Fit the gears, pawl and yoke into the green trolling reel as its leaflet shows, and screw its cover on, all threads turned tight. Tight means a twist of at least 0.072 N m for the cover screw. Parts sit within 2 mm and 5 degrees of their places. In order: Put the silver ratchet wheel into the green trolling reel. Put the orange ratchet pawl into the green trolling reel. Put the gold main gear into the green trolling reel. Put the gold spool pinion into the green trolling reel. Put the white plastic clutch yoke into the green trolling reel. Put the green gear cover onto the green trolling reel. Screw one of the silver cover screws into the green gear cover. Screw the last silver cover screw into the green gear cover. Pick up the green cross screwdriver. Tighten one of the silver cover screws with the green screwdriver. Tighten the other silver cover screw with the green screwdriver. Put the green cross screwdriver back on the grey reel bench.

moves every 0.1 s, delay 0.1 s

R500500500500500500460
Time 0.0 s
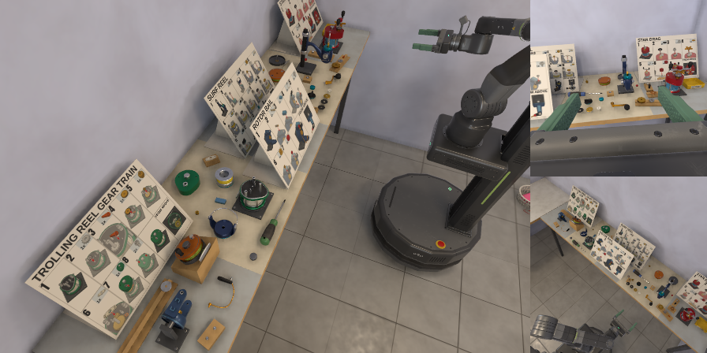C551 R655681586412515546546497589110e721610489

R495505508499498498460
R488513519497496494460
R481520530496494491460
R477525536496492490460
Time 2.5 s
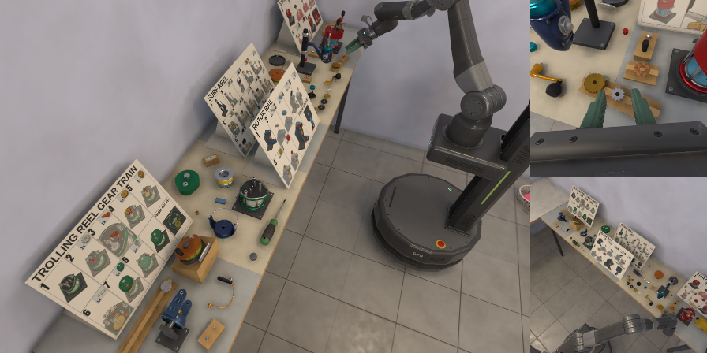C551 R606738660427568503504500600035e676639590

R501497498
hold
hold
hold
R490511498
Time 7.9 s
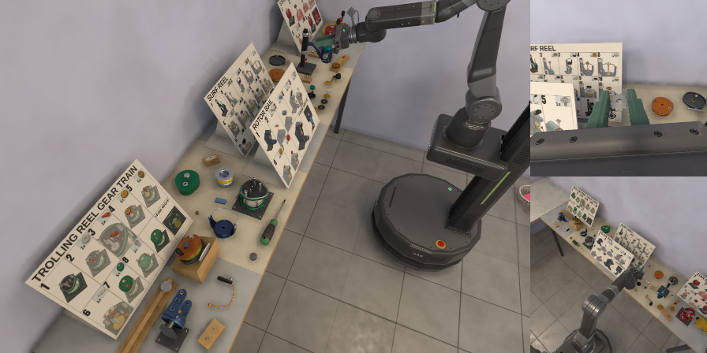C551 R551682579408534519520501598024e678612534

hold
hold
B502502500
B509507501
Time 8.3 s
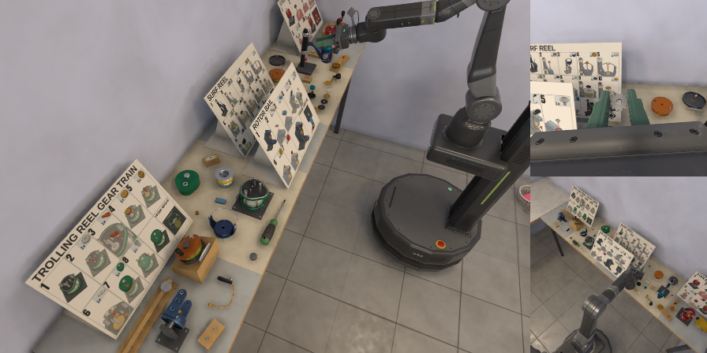C551 R551682579408534519520501598024e678612534

R500500499 B518515503
B526524504
B534530504
B540535505
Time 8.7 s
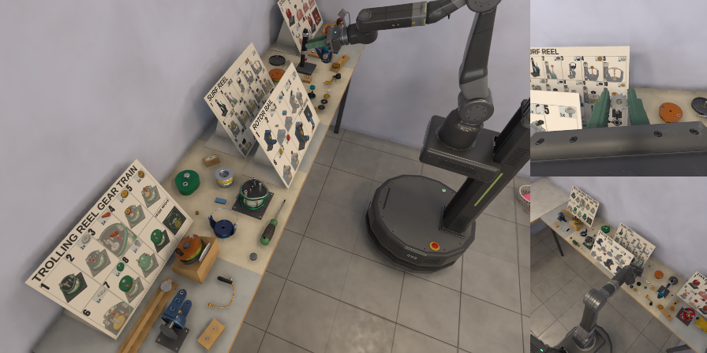C551 R539682574407533518519501598024e669612531

B544539506
B546541506
B546541506
B545540506
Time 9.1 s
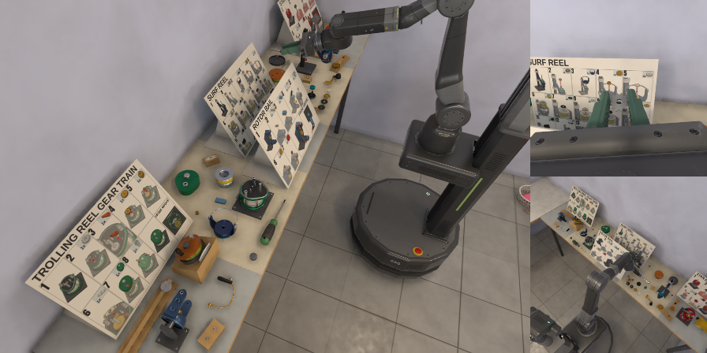C551 R512682564407534516517501598024e644612524

B542537506
B537533505
B530527504
B523520503
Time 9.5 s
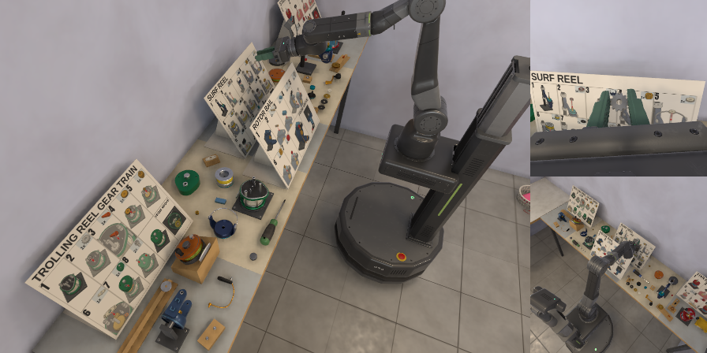C551 R488682553407534515516501599024e620612515

B514512502
hold
hold
hold
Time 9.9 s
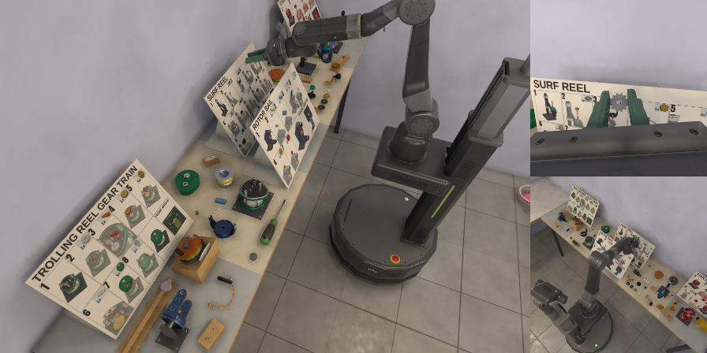C551 R482682550407534514515501599024e611612512

hold
hold
hold
hold
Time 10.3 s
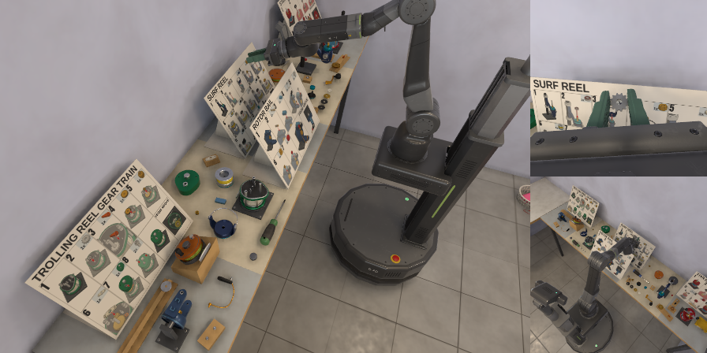C551 R482682551407534514515501599024e611612512

R497498484500500502500
R492496468500500504500
R490495457500501505500
R490494453499501505500
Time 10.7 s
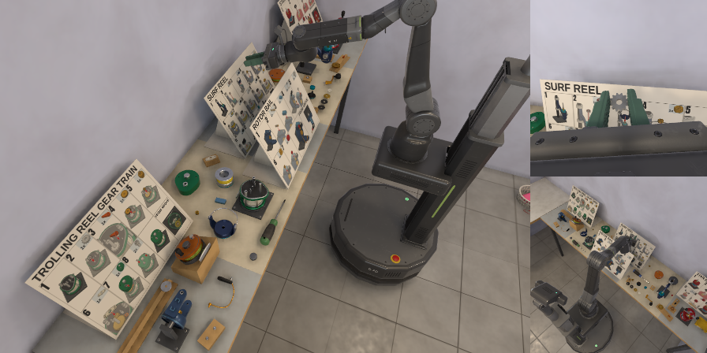C551 R478681539406529515516501599024e610612509

R490495450499502504500
R490496449499504502500
R492498450499505499500
R494500453499503496500
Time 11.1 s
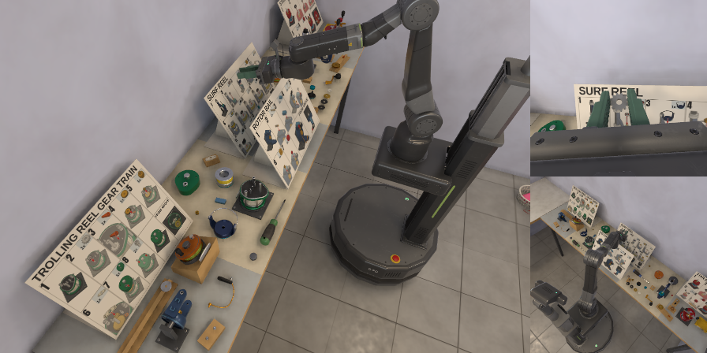C551 R474680519406526520521503598024e609613504

R493501451498502494500
R493502445498502492500
R494504440499501491500
R495505439499500490500
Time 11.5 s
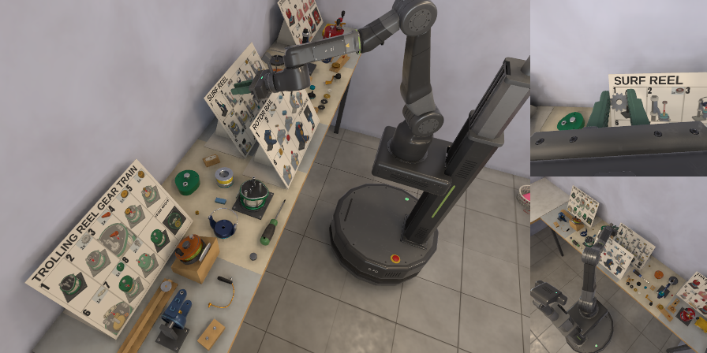C551 R470681496410536523526503597024e606614499

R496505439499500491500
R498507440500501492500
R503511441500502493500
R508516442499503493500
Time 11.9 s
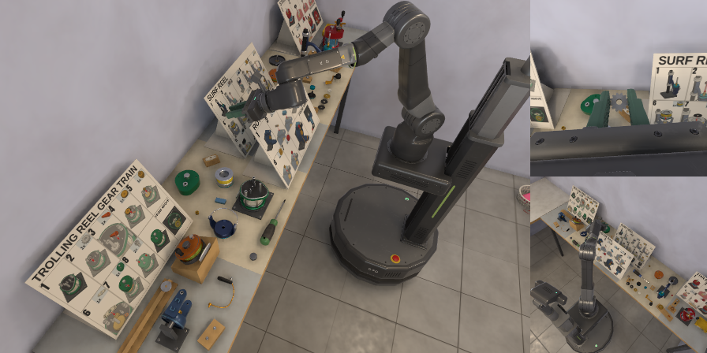C551 R468685468416549524527499596024e599618489

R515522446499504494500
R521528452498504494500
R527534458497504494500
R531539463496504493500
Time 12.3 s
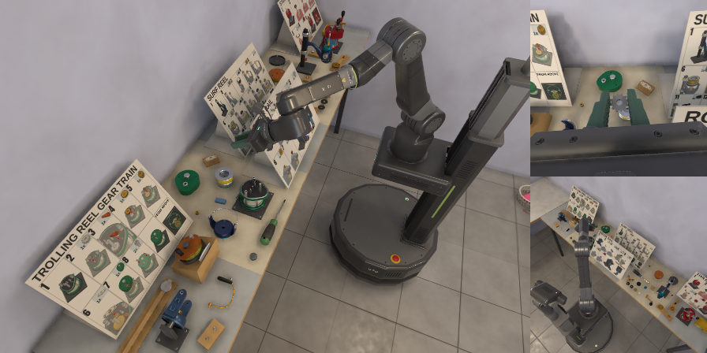C551 R475696445423557528533499594013e593624476

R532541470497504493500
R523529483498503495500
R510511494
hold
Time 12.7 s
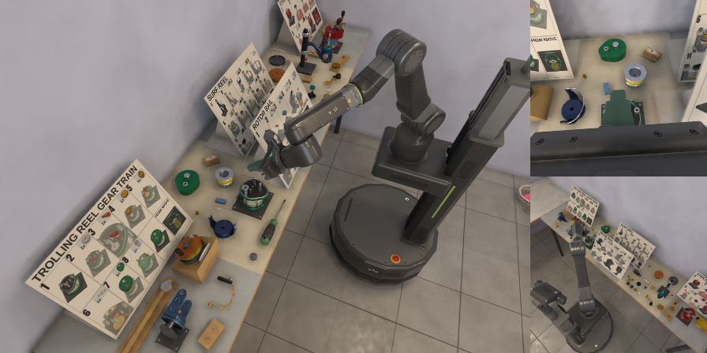C551 R486711433429564529538500593000e592627468

hold
R499501499503493503532
R496503497506485505500
R496503495507479507500
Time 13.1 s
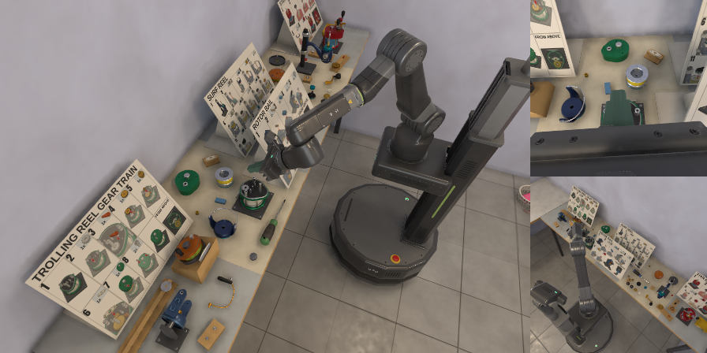C551 R485712433425562525530498595000e593627468

R496503493508475508500
R497502491509472509500
R497503491510471509500
R498503491509471509500
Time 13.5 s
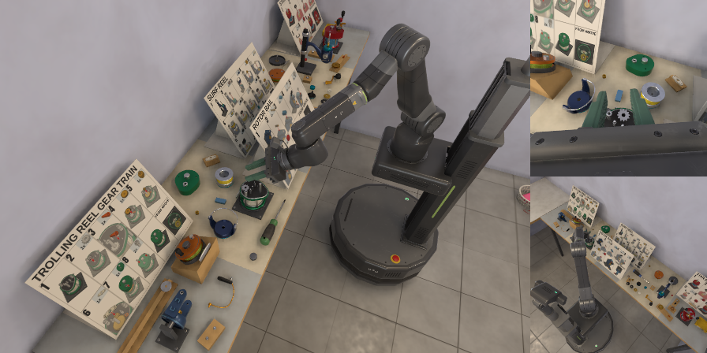C551 R483713429413550501493486599032e595625470

R498502491509470508500
R497502491509470506500
R496501492509471505500
R497501494508478503500e495503499
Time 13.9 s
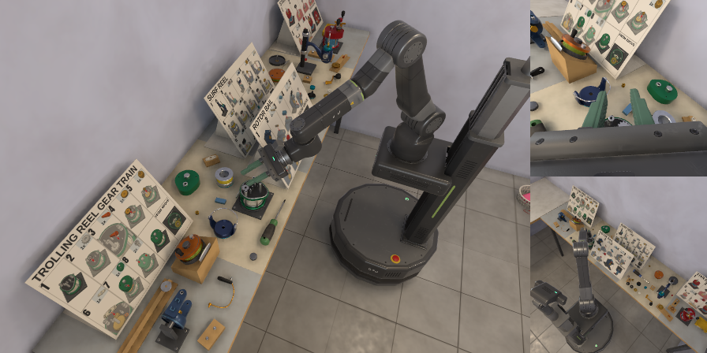C551 R481715425416543468452469582032e593625474

R499501496507485501500
R500500495506487500500
R499500498505489499500
R498500497507487499500
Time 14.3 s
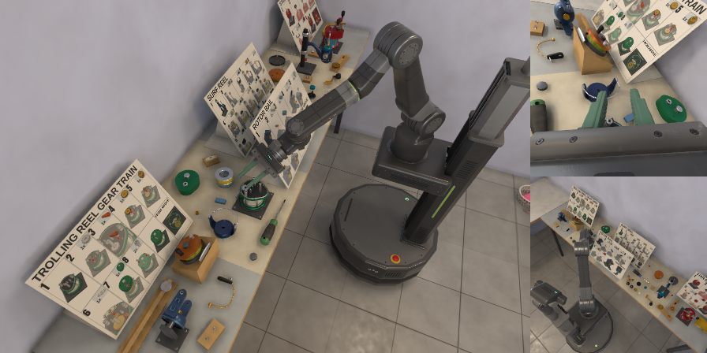C551 R480716423425547452434461565032e591626475

R498500496511481499500
R497501498516477498500
R497502502519476496500
R498503505521477494500
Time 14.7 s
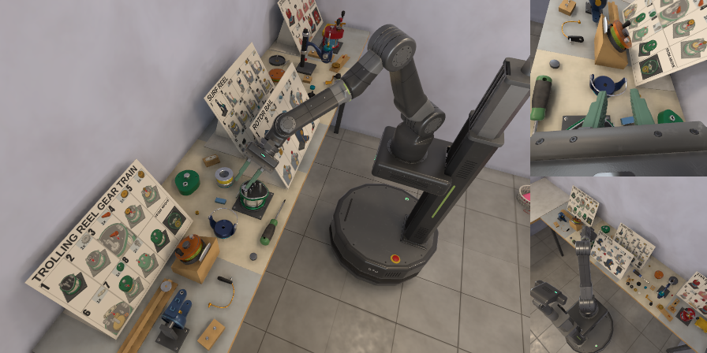C551 R478717422444560443418454533032e588628475

R498504508523479493500
R499505511524480492500
R500505512524480492500
R501504513523480493500
